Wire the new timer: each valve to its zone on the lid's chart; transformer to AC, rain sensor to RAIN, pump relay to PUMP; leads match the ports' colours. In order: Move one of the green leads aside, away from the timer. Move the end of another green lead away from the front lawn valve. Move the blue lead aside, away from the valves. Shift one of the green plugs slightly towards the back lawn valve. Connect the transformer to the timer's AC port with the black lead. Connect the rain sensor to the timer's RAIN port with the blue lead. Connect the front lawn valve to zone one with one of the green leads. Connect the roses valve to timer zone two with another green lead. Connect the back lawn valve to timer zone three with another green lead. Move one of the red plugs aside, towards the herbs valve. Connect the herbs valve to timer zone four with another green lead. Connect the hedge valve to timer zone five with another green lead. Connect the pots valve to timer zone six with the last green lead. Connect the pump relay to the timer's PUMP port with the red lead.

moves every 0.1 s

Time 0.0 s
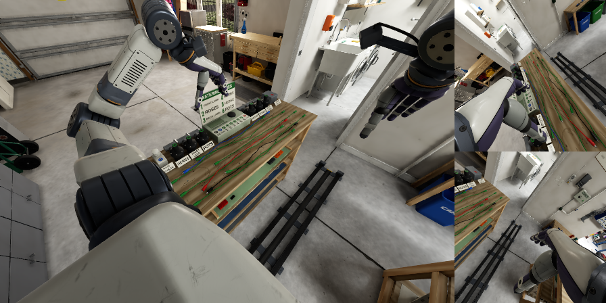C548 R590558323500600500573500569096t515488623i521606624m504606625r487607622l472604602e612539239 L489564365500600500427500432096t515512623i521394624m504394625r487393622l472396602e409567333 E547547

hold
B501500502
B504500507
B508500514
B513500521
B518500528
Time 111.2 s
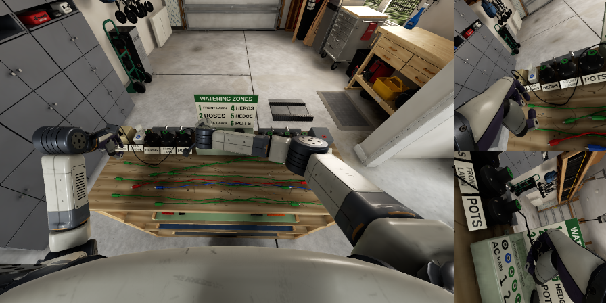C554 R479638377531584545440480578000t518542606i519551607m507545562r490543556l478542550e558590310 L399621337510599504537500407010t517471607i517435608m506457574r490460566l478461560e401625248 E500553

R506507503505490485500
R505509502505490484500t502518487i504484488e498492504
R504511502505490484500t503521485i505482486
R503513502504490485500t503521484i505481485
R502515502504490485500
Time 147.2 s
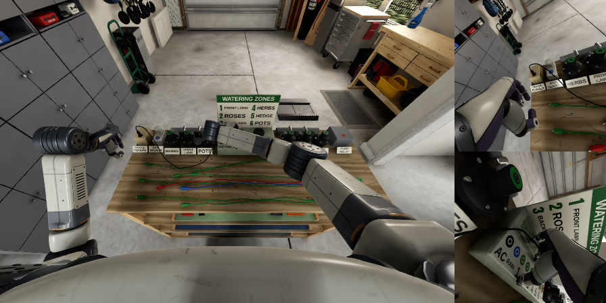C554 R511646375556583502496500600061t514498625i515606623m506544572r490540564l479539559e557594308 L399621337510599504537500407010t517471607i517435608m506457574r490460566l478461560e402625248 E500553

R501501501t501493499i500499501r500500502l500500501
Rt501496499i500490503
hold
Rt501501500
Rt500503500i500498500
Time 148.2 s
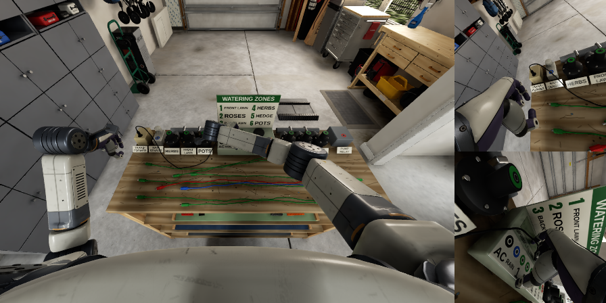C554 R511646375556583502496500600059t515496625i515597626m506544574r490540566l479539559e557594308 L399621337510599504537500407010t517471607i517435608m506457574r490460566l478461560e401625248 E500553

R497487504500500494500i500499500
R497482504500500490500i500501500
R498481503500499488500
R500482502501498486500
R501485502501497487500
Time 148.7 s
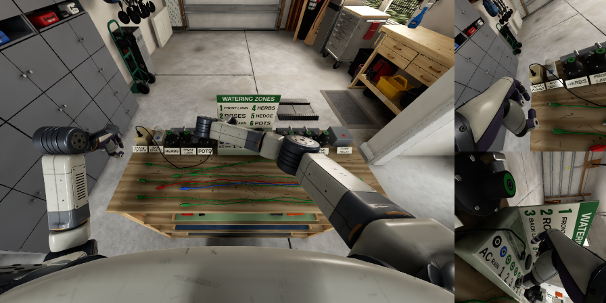C554 R511636377571570504495500600059t515496625i515597626m506544574r490540566l479539559e551590310 L399621337510599504537500407010t517471607i517435608m506457574r490460566l478461560e402625248 E500553

R501492501501498491500
hold
R500500500
hold
R501500500499501501500t500506500i500494500
R503501500500503503500t500509497i499489494
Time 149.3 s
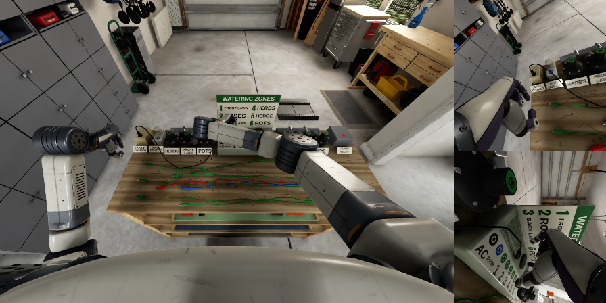C554 R512635377574567505494500600057t515497625i515596626m506544574r490540566l479539559e549588311 L399621337510599504537500407010t517471607i517435608m506457574r490460566l478461560e402625248 E500553

R506501501500504504500t500510493i500490493
R507501501500505505500t500510488i501488483
R507500501500506505500t500511485i501490486
R507500500501506505500t501512488i501490490
R507500501500506505500t501513493i501490497
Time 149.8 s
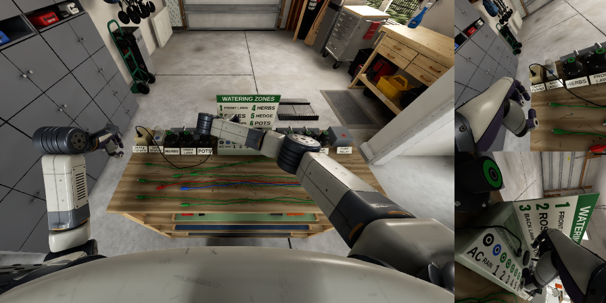C554 R515635377569573499503499600028t516516609i516576608m506544574r490540566l479539559e552589311 L399621337510599504537500407010t517471607i517435608m506457574r490460566l478461560e401625248 E500553

R507501501500505505500i501489500
R507501501500505505500t501505500i500500499
R507501500500505505500t501507498i501494497m500500498r500501499l500500499
R507500500500506505500t500499500i500497500m499500500r500500501l501500500
R507500501501506505500t500501500m500500501r500500501
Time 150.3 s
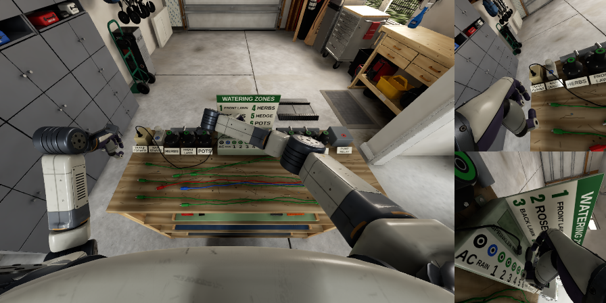C554 R518636377561579492513500599012t517528606i518565606m506544573r490540565l479539559e554590310 L399621337510599504537500407010t517471607i517435608m506457574r490460566l478461560e401625248 E500553

R507500501501506505500t500501501i500499502m500500501r500500501l500500501
R507500501500505505500
R507501501500505504500t501508497i502491496m500500499r500500499l500500499
R506502502t502517492i503483491m500500497r500500497l501500497
R504503504500501501500t500499500i499502500m500500501r499500500l501500500
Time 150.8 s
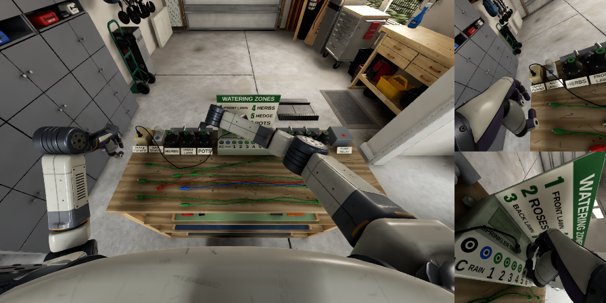C554 R521636377555583488521500598005t518532605i519560606m506543574r490540566l479539559e557591310 L399621337510599504537500407010t517471607i517435608m506457574r490460566l478461560e401625248 E500553

R503504506t500494503m500500501r500500501l500500501
R503505507i498511505
R504505507
R504505507
R504504506
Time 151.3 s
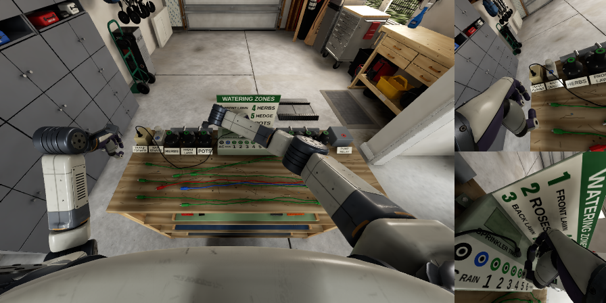C554 R523639381554583488521501598010t518529607i518565608m506543574r490540566l479539559e556591310 L399621337510599504537500407010t517471607i517435608m506457574r490460566l478461560e402625248 E500553

R503503504
hold
R500501501
hold
R500500500
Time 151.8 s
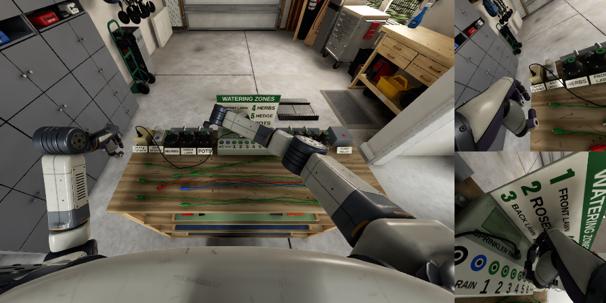C554 R524640382554583488521500598010t518529607i518565608m506543574r490540566l479539559e556591310 L399621337510599504537500407010t517471607i517435608m506457574r490460566l478461560e402625248 E500553

R500501500
R500506500500497500500
R499512501501494500500e506502499
R498514501501495500500
R498511501
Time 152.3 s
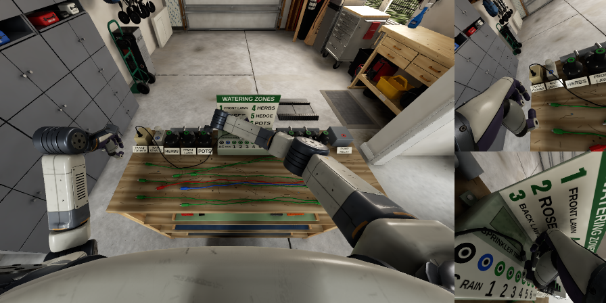C554 R523643382555583492516499599010t518529607i518565608m506543574r490540566l479539559e557591310 L399621337510599504537500407010t517471607i517435608m506457574r490460566l478461560e401625248 E500553

R496509500
R497507500
R497507500
R499505500
R499503500
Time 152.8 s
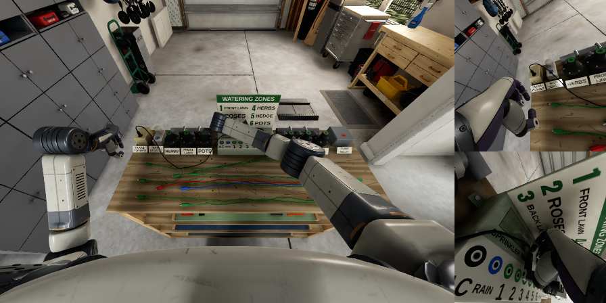C554 R522647383555583492515500599010t518529607i518565608m506543574r490540566l479539559e555593309 L399621337510599504537500407010t517471607i517435608m506457574r490460566l478461560e402625248 E500553

hold
hold
Rt500505499i501495500
hold
Rt500505500
Ri500495500
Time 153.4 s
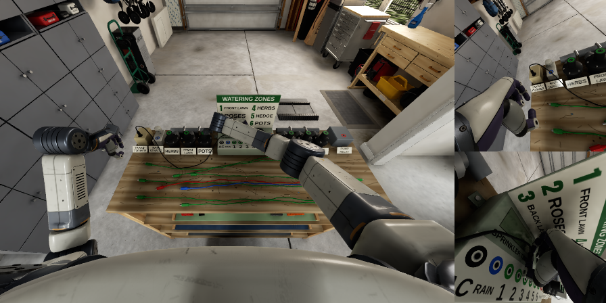C554 R522647383555583492515500599004t518533606i518561608m506543574r490540566l479539559e555593309 L399621337510599504537500407010t517471607i517435608m506457574r490460566l478461560e402625248 E500553

Rt500497500i500499500
Rt501509494i502489493m500500498r500500498l500500499
Rt503521486i505480485m500500497r500500497l501500497
Rt504528481i506476481m500500497
Rm500500497r500500497l501501497
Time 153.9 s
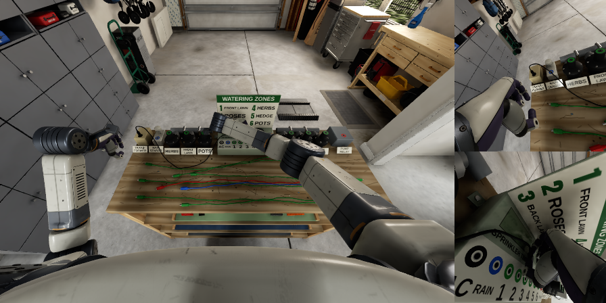C554 R522647383555583492515500599002t519534606i518559607m506543571r490540563l479539557e555593309 L399621337510599504537500407010t517471607i517435608m506457574r490460566l478461560e402625248 E500553

Rt503529479i506474480m500500497r500500497l501501497
Rm500500497
Rt503528478i506473479m500500497r500500497l500500498
hold
Ri506472478m500500497r500501497l500500498
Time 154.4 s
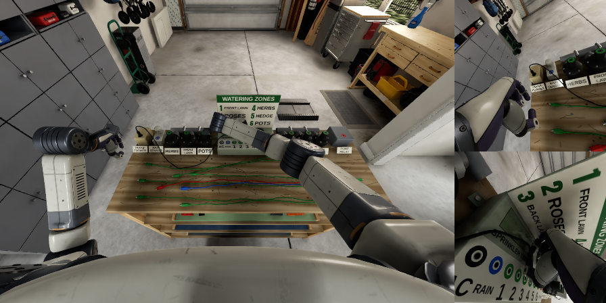C554 R522647383555583492515500599001t518535606i519559608m506543567r490540559l479540554e555593309 L399621337510599504537500407010t517471607i517435608m506457574r490460566l478461560e402625248 E500553

hold
hold
R499493498500500506500i506472477m500501498r499501499l500501499
R497486495501501512500
R495481492503502516500
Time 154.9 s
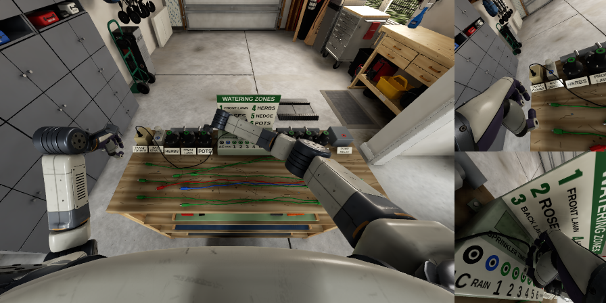C554 R521644381546589492516500599001t518536607i519560608m506544563r490541557l479541552e559593309 L399621336510599504537500407010t517471607i517435608m506457574r490460566l478461560e402625248 E500553

R494482491504504518500m500501499r500501499l500501499
R493483491504505519500
R492486492504506518500
R492488493504507517500
R492489493504508517500
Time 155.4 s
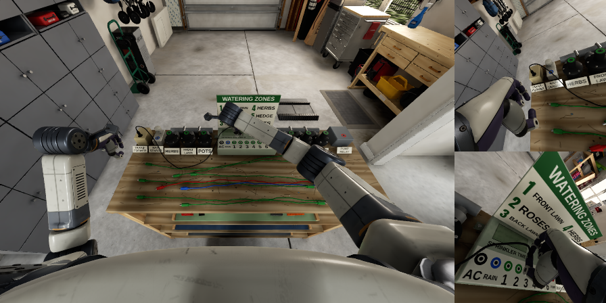C554 R516637377515599497526499596002t518536607i519560608m506545563r490542556l478542551e569597306 L399621337510599504537500407010t517471607i517435608m506457574r490460566l478461560e402625248 E500553

R492491492504509517500
R490492492505509517500e509509492
R489494492506509516500
R488495492506510515500
R488497492506510515500
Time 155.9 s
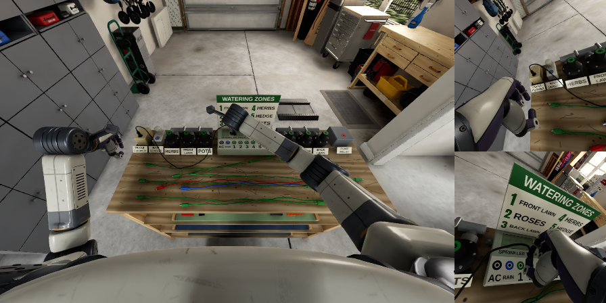C554 R509633373486599507542500591002t518536607i519560608m506545563r490542556l478542551e573602301 L399621337510599504537500407010t517471607i517435608m506457574r490460566l478461560e401625248 E500553

R487497493507510515500
R488499494508511514500
R488500495508511513500
R488502495508512513500
R487503496508512513500
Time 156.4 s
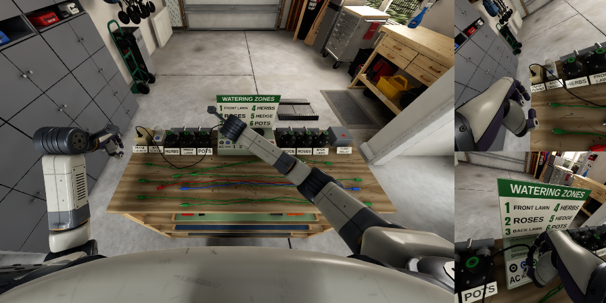C554 R502633371466591525559500580002t518536607i519560608m506545563r490542556l478542551e571611295 L399621337510599504537500407010t517471607i517435608m506457574r490460566l478461560e402625248 E500553

R487505496508513511500
R488506498508515509500e485511491
R487508500508516507500e480509494
R488511503508517505500
R490513505507516503500
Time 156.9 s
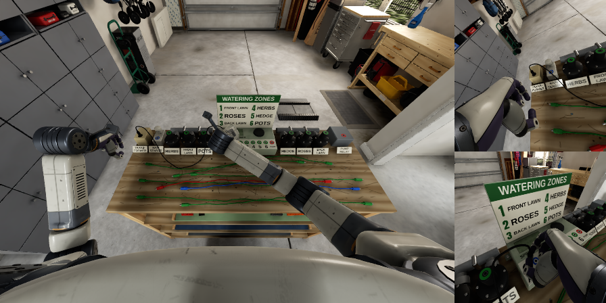C554 R496636372464580547579499561002t518536607i519560608m506545563r490542556l478542551e563616290 L399621337510599504537500407010t517471607i517435608m506457574r490460566l478461560e401625248 E500553

R492513505506514502500
R495508503504509501500
R498503501
hold
hold
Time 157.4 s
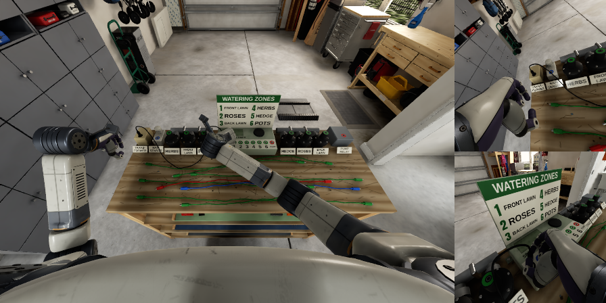C554 R494639374469578555585497553002t518536607i519560608m506545563r490542556l478542551e556618289 L399621337510599504537500407010t517471607i517435608m506457574r490460566l478461560e401625248 E500553

R499507499498500500500
R499512498496500499500
R499512499
R501508501
R501506501
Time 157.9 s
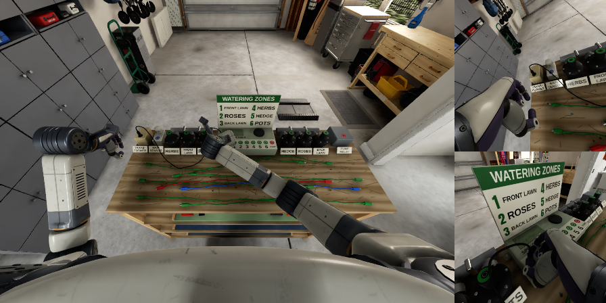C554 R494643373469580552585499553002t518536607i519560608m506545563r490542556l478542551e555618288 L399621337510599504537500407010t517471607i517435608m506457574r490460566l478461560e402625248 E500553

R502505501
R501504501
R502504501
R501505501
R501507501
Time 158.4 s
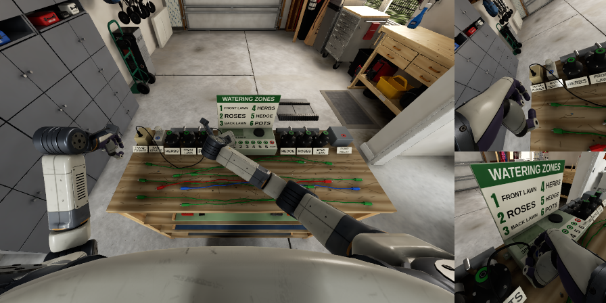C553 R494645374469580552585499553002t519536606i519560608m506545563r490542556l478542551e555619288 L399621337510599504537500407010t517471607i517435608m506457574r490460566l478461560e402625248 E500553

hold
hold
hold
R501508500
R501511500
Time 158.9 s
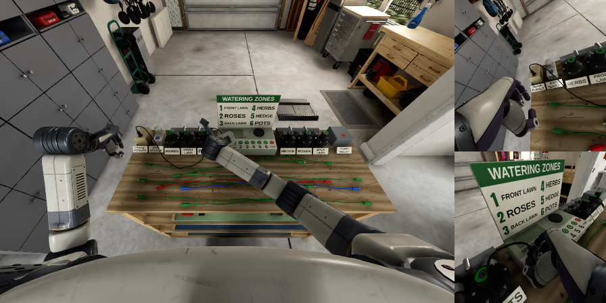C553 R494645374469579552585499553002t519536606i519560608m506545563r490542556l478542551e555619288 L399621337510599504537500407010t517471607i517435608m506457574r490460566l478461560e402625248 E500553

R501512500
R501513500
R500512501e502500500
R500509501
R501507500
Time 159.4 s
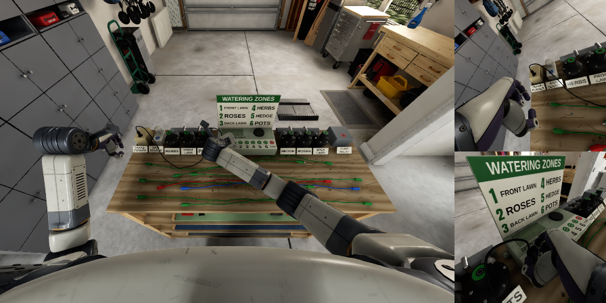C553 R494647374469579552585498553002t521536606i519560608m506545563r490542556l478542551e555619288 L399621337510599504537500407010t517471607i517435608m506457574r490460566l478461560e402625248 E500553

hold
hold
R501507500499494500500
R501507500499488500500
R501507501499483500500
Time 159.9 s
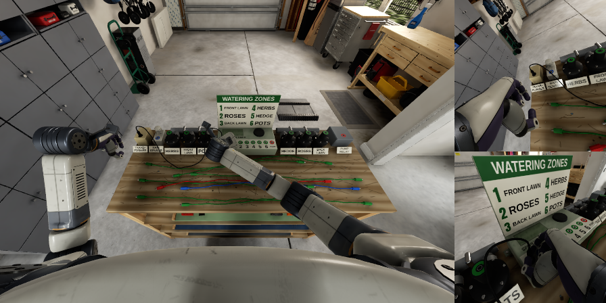C553 R494647374464579549579499561001t522536606i519559608m506545563r490542556l478542551e559619288 L399621337510599504537500407010t517471607i517435608m506457574r490460566l478461560e402625248 E500553

R501507501499484500500
R501507500499494500500
R500507500499506500500
R499507499499515499500e479500501
R499507499499516499500t498527478r500501499
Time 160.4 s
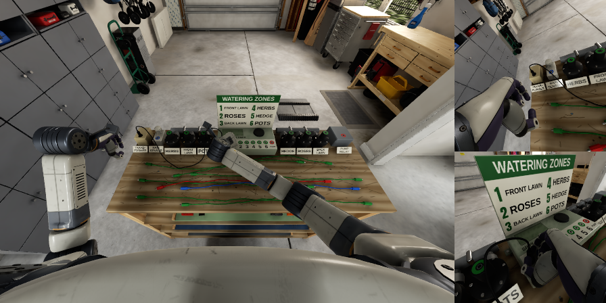C553 R494647374465579550581498559001t522536606i519559607m506545563r490542556l478542551e560619288 L399621337510599504537500407010t517471607i517435608m506457574r490460566l478461560e402625248 E500553

R499507500499505499500
R500507500499492500500
R502507500499485500500
R501507500499484500500
R501507500499489500500
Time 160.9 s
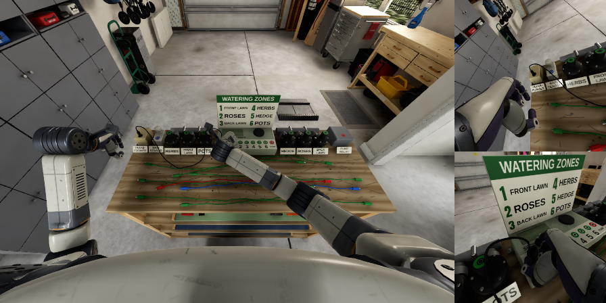C553 R494647374459579545573498569001t522536606i518560607m506545563r490543555l478542551e563619288 L399621337510599504537500407010t517471607i517435608m506457574r490460566l478461560e401625248 E500553

hold
hold
L509497504499504498500t500502500i500498500
Rt497526479 L520493508499509496500
L529489512499513494500i500499500
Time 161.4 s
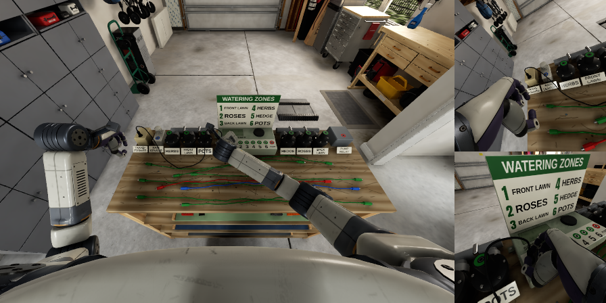C553 R494647374457579543570499572001t522536606i518559607m506545563r490543555l478542551e565619287 L404619338514599502529498404012t517473607i517433608m506457574r490460566l478461560e402624251 E500553

L535488513499516493500
L539487515498517493500
L541488516498518493500
L543488518498518492500e503491529
L543489519498518492500e500488527
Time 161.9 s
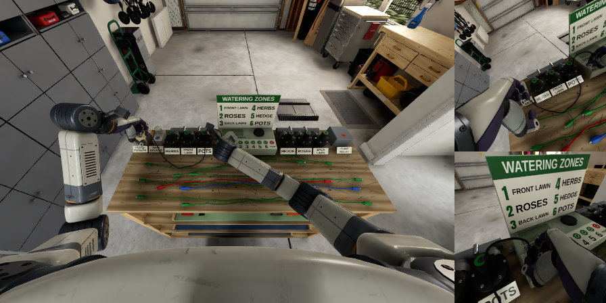C553 R494647374457579543570499572001t521536606i518560607m506545563r490543555l478542551e565619287 L425612346526596493498493400013t517473607i517433608m506457574r490460566l478461560e404621264 E500553

L544490521498517492500
L546491522499518491500
L547494524499518491500
L546496525499517492500
L545498526498517492500
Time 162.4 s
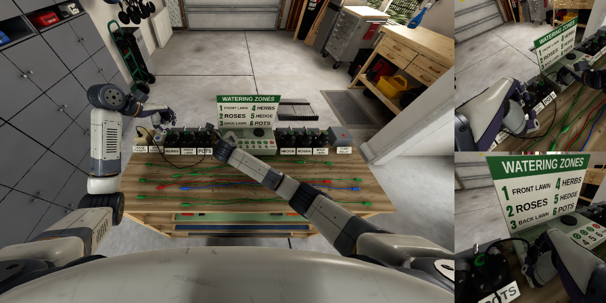C553 R494647374457579543570499572001t521536606i518560607m506545563r490543555l478542551e565619287 L447608355534592482469493405013t517473607i517433608m506457574r490460566l478461560e411616280 E500553

L545500527498518492500
L546504527499518492500
L547507527499517492500
L546511525499515493500
L546516523499513494500e523485521
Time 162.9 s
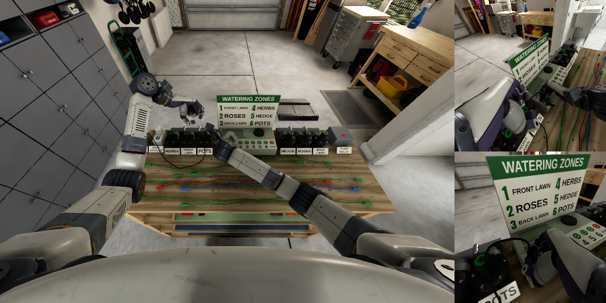C553 R494647374457579543570499572001t521536606i518560607m506545563r490543555l478542551e565619287 L471610368539586467440496420013t517473607i517433608m506457574r490460566l478461560e425609295 E500553

L545522519499511495500e515486516
L541526515499509496500e513489513
L534528510500506497500e515496507
L529527506500504498500
L522523503500502499500
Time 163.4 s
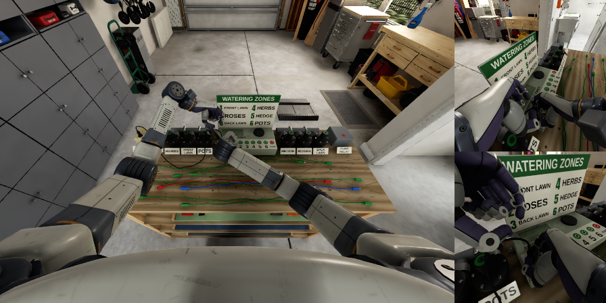C553 R494647374457579543570499572001t521536606i518560607m506545563r490543555l478542551e565619287 L491622374538583460429499430013t517473607i517433608m506457574r490460566l478461560e434604301 E500553

L516518502500501499500
Rt497526479i506471477 L508510502
L504504502
hold
hold
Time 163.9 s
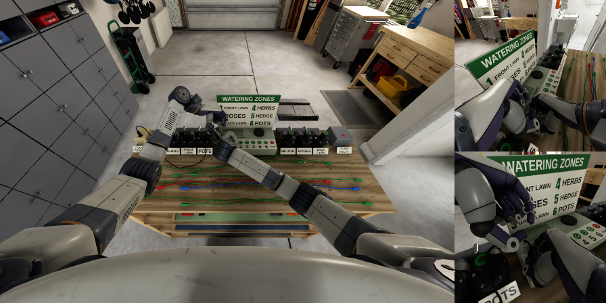C553 R494647374457579543570499572002t519536606i519560608m506545563r490543555l478542551e565619287 L495627374539583460428500431013t517473607i517433608m506457574r490460566l478461560e437604302 E500553

hold
hold
L500501501
Rt504525481
Rt506523484
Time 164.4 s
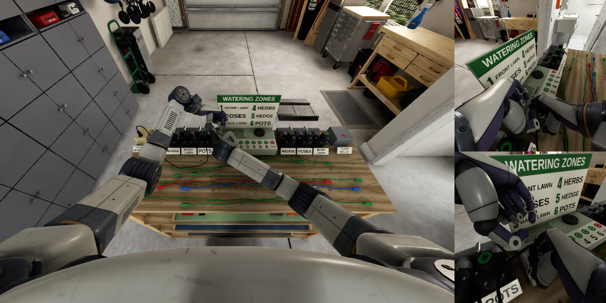C553 R493647373456579543569499572000t509538603i520555606m506545562r490543555l478542551e565619287 L495627374539583460428500431013t517473607i517433608m506457574r490460566l478461560e438604301 E500553

L501501502
Rt513525483i505476481
Rt513527481i505476481
hold
hold
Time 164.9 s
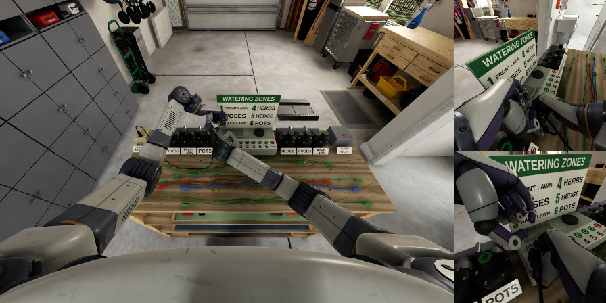C553 R493647373456579543569499572000t509537604i520552606m506546561r490543555l478542551e565619288 L495627374539583460428500431013t517473607i517433608m506457574r490460566l478461560e438604302 E500553

Rt513529479i505476479
hold
hold
hold
hold
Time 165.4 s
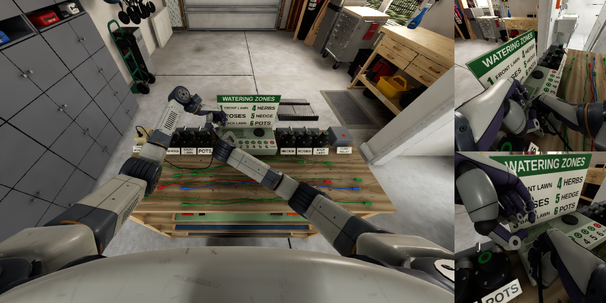C553 R493647373456579543569499572000t508537604i520552606m506546561r490543555l478542551e565619288 L495627374539583460428500431013t517473607i517433608m506457574r490460566l478461560e438604302 E500553

hold
hold
hold
hold
hold
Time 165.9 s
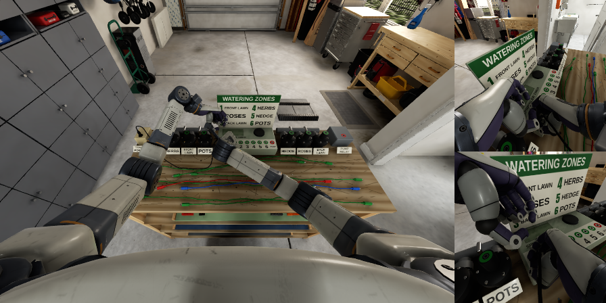C553 R493647373456579543569499572000t508538605i521545604m506546560r490543555l478542551e565619288 L495627374539583460428500431013t517473607i517433608m506457574r490460566l478461560e438604302 E500553

Rt514532477i505481481 L502501501
hold
R508506503i505483484 L501503502t500497499i500502499
R507504504 L498506504t501490496i502509496m500500498r500500498l501500498
R505502505t515532475i503488488 L497510506t500496499i500503499m500499500r501500500l501500500
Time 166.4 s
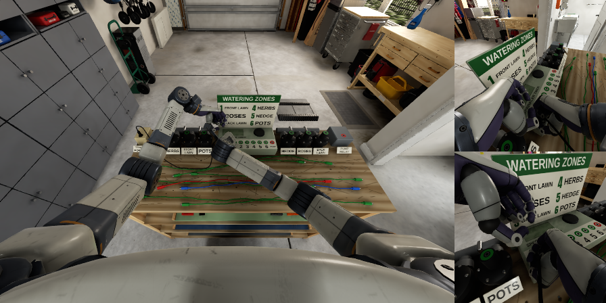C553 R492647373456579543569499572000t508538606i522538601m506546559r490543555l478542551e565619288 L494628375539583460428500431005t518467605i519439605m506457573r490460565l479461559e438604302 E500553

R505502505 L496512507t501489496i502510496m500500498r500500498l500500498
R506501506t514533473 L496514506t500502501i500500501m500500501r500500501l500500501
R507501507 L496514505t500495498i501507498m500500498r500500499l500500499
R505500507t512528476 L498515503t499506503i498494504m500500502r500500502l500500501
R499499503t511524478i502494495 L499515502i499495503
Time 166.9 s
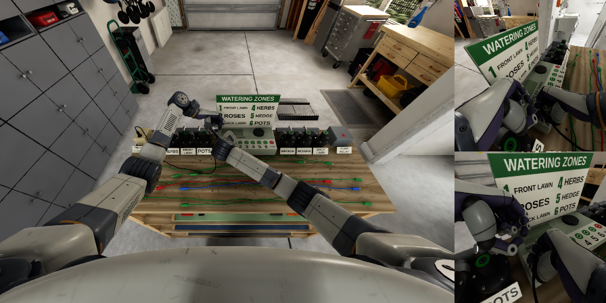C554 R493648374457580543570499572000t512547606i522534597m506546561r490543555l478542551e563618288 L492634376539583459428500431000t518464604i519443605m506457573r490460565l479461559e437603302 E500553

R498499501t510521482i501497498m500499501 L498514500
Rt506496500i497517511m500498503r500500501l500500501 L497512500501500500500
Rm500497507r500499505l501499504 L499508501
Rm500498509r500498507l501498506 L500504501
Rm500499509r500498507l501498506 L501501500
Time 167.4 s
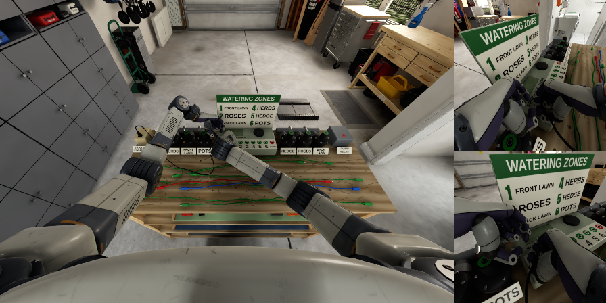C554 R493647375457580543570499572000t512544608i522539599m506544565r490541561l479540555e563618288 L491639377539583460428500431007t517469607i518437608m506457575r490460566l478461559e438604301 E500553

R500500500m500500508r500499505l500499504
Rm500499508
Rr500500502l500500502
Rm500500507
L500500500
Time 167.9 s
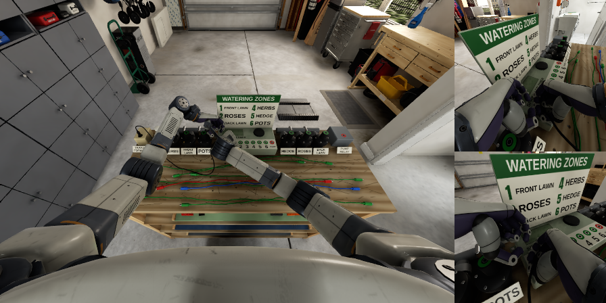C554 R493647375457580543570499572000t512543609i522540600m507543567r490541566l479539559e563618288 L491639377539583460428500431007t517469607i518437608m506457575r490460566l478461559e438604301 E500553

hold
hold
L501491496t500502500i499498500
L501482493
L499471492
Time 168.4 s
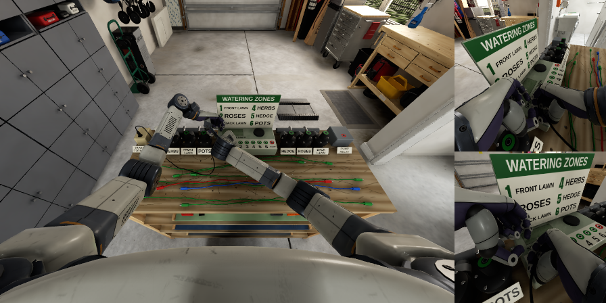C554 R493647375457580543570499572000t512542609i522540600m507544568r490541566l479539559e563618288 L491635375539583460428500431009t517470606i517436608m506457575r490460566l478461559e437605300 E500553

L494465492500499500500
L483462490500495502500e475501495
R501500500 L472464485500491504500e461502489
R504498501 L464469480501487506500
R509496503t509529477i502488493m500499500r500500497l500500498 L462476476501484506500
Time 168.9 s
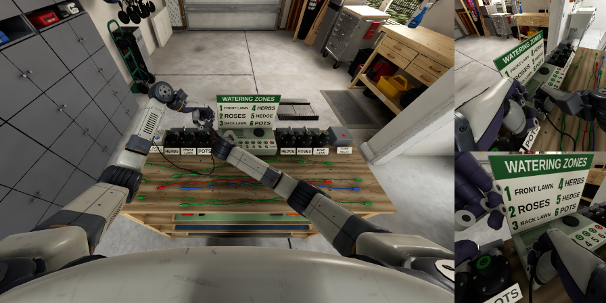C554 R494647375457580543570499572000t513539610i521542601m507544573r490541566l479539559e564618288 L480617368539586467439497421009t517470607i517435608m506457575r490460566l478461559e423607296 E500553

R514497504m500500497l501500497e512497503 L464483475501483507500
R516497505i502489494r500500497 L469488476501483507500
R516498506t508522480i501495497m500500498r500500497l501501497 L475493478501483507500
R515499507t508520483i501497499m500501498 L478497480501483508500
R515501506t507516487i500501502m500501498r500500497l500500498 L480499482501483508500
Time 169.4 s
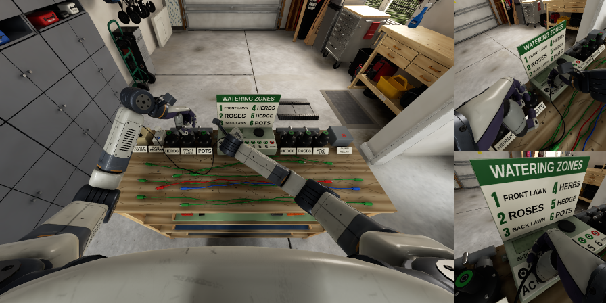C554 R501646378457580543570499572000t513546607i523535598m506547565r490541561l479540555e570617289 L465613357535592481467493406009t517471607i517435608m506457575r490460566l478461559e408611283 E500553

R515502505t507514488i500502502m500499499r500500497l500500498 L482500483501483507500
R514502505t507516487i500500501m500498499l500500498 L483502483501483507500
R513502504t507518484i500498499r500501497l500501498 L483503483501483508500
R507501502t508521482i501496498m500498500l500501498 L483505484501483508500
R503501501t509523479i501494496r499501498 L482507484501483508500
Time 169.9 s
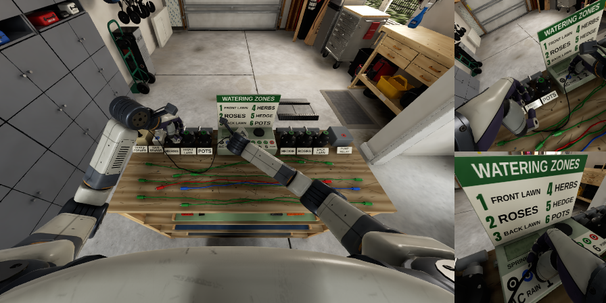C554 R507647380457580543570499572000t513547607i522536598m506546562r491541557l479541552e574617288 L456614349527596492496493400009t517471607i517435608m506457575r490460566l478461559e401614274 E500553

Rt510524476i502492494r499501499l500501499 L481509483501483508500
Rt511526473i502490492m500499501r499501499 L479510483502483508500
Rr500502499 L479512483502483508500
L479514484501483507500
L480514486501485507500
